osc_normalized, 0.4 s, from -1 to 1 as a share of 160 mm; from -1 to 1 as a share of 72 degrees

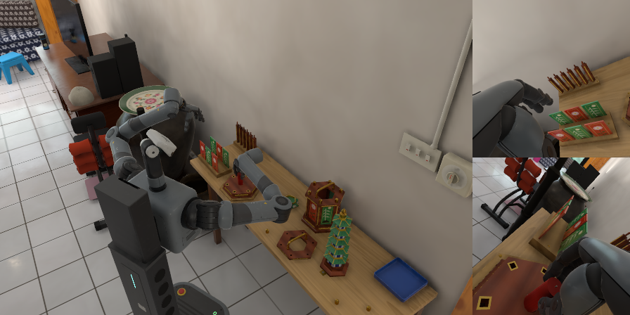R 576 -12 91, 4 5 -100, 39 92 6, 19, tips 17 30 123, 25 66 124, 6 65 124, -14 43 56. L 520 220 359, 0 0 -100, -100 0 0, 96, tips 17 13 122, 29 -106 123, 6 -107 125, -18 -107 121. Base. Camera -668 -927 1345, 64 48 -59, 57 -82 -4

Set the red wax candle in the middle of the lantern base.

[0.002, 0.000, -0.035, 0.000, 0.000, 0.000, 0.91, 0.000, 0.000, 0.000, 0.000, 0.000, 0.000, 0.000, 0.000, 0.000, 0.000, 0.000, 0.000, 0.000, 0.000, 0.000, 0.000, 0.000, 0.000, -1.00, 0.000, 0.000, 0.000, 0.000, 0.000, 0.000, 0.000, 0.000, 0.000, 0.000, 0.000, 0.000, 0.000, 0.000, 0.000]
